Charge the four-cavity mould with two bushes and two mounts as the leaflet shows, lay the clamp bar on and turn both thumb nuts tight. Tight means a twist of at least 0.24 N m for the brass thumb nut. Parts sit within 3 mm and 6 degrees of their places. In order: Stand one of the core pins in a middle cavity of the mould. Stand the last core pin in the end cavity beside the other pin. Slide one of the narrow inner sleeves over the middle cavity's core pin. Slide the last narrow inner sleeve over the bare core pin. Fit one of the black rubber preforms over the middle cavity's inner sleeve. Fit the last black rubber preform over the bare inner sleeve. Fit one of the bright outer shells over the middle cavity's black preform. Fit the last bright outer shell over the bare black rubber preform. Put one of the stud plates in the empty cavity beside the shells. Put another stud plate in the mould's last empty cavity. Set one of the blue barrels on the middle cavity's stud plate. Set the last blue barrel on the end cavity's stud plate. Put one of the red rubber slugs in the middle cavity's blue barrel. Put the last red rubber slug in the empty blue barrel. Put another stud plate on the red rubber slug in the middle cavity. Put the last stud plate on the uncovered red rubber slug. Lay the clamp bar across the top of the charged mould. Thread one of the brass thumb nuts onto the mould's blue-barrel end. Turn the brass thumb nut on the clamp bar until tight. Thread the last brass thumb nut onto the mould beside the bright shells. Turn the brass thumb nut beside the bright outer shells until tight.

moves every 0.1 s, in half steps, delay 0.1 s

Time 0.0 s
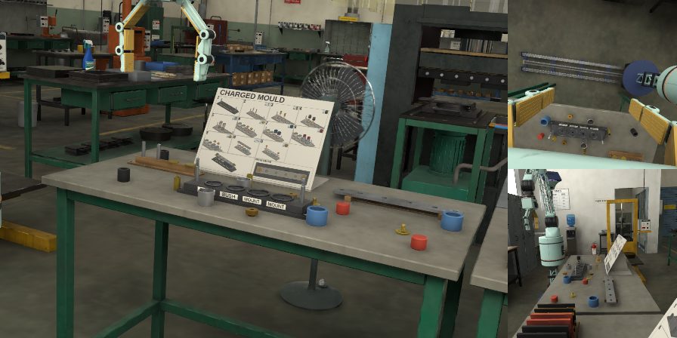C513 R450532581500600500410500544176e365375619

hold
R500504500
R500514500e500514500
R500528500e498528500
R500540500e500540500
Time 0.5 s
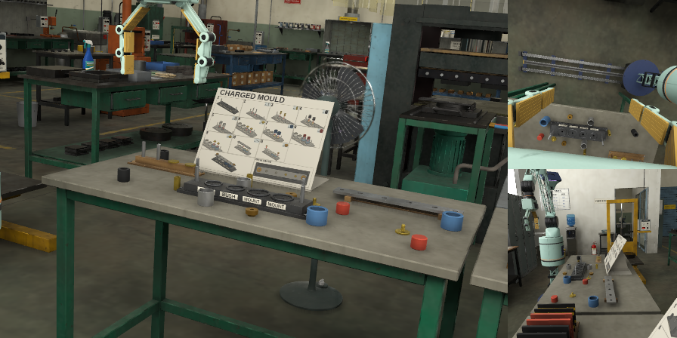C513 R450534581500600500410500544176e365376619

R500550500e504544498
R500550500e504544498
R500544500e500542500
R500542500e500542500
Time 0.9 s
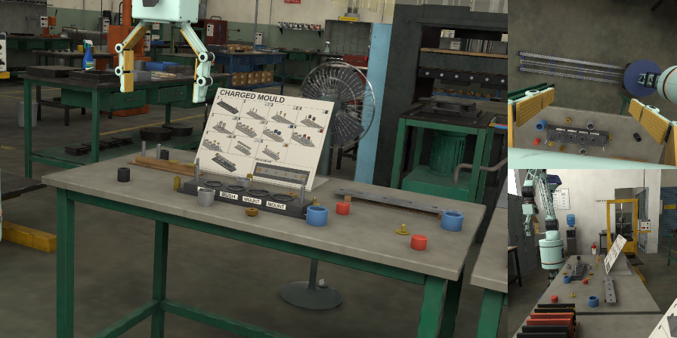C513 R450544581500600500410500544176e366385619

R500544500e500542500
R500544500e500542500
R500540500e498542502
R500540500e498542502
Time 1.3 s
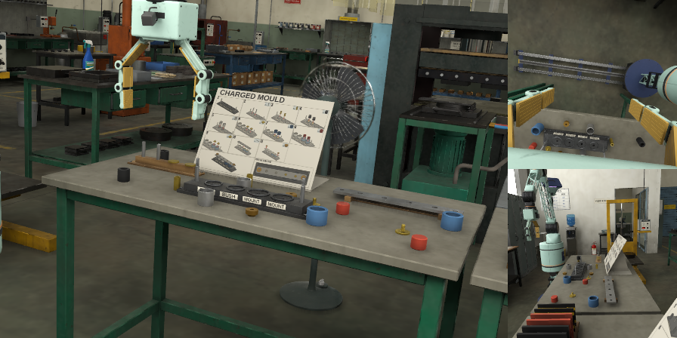C513 R450553581500600500410500544176e366394619

R500542500e498542500
R500542500e500542500
R500540500e498542500
R500536500e496540502
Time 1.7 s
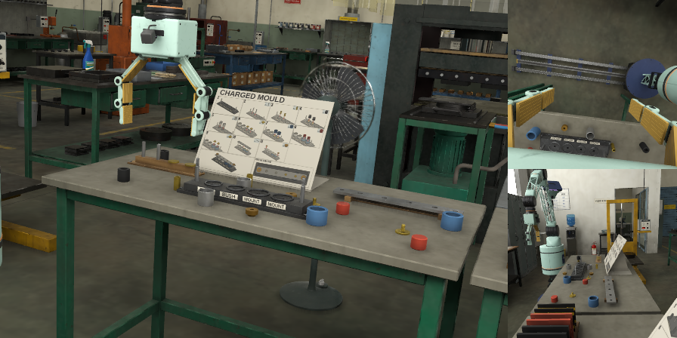C513 R450562581500600500410500544176e366403619

R500528500e494536503
hold
hold
hold
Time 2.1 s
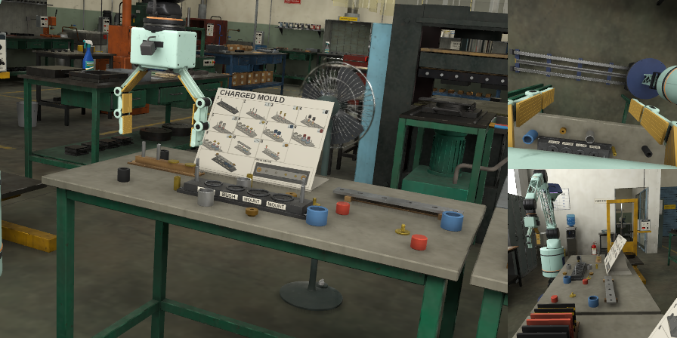C513 R450567581500600500410500544176e365410619

hold
hold
R495504524500494500495
R492508551500486500485
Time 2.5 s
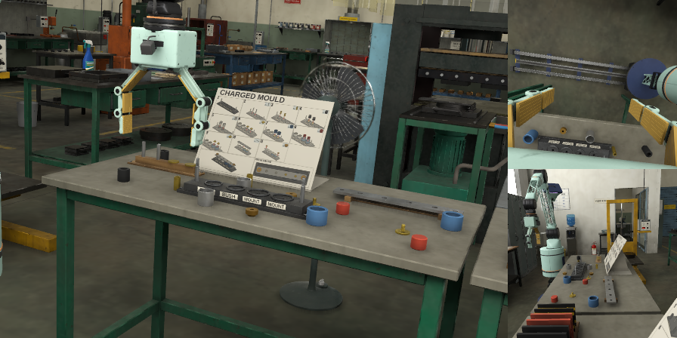C513 R450567581500600500410500544176e365410619

R487510579500478500500
R486512595500472500476
R485514605500470500500
R484514607502470500489
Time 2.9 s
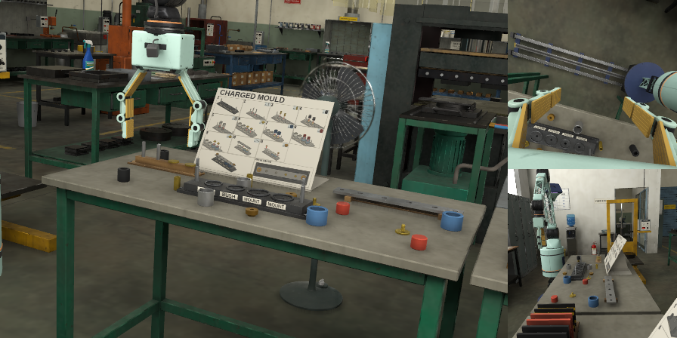C513 R448569599500600499404500527152e363408626

R482514607504470500500
R484514607504470500489
R484514609504470500500
R484514607504470500489
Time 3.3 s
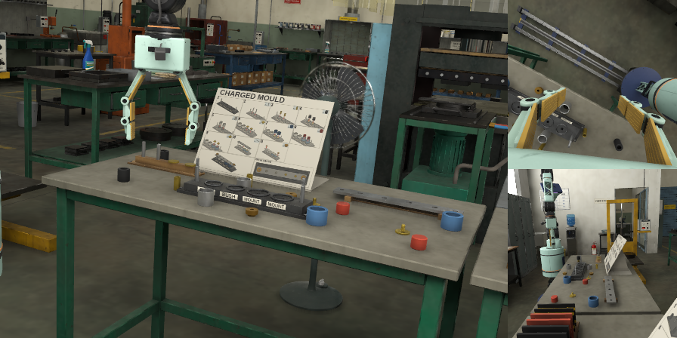C513 R444572622500600498400500505132e360406636

R484514607504470500500
R484514609506470503489
R484514609506470501500
R484516607506470501489
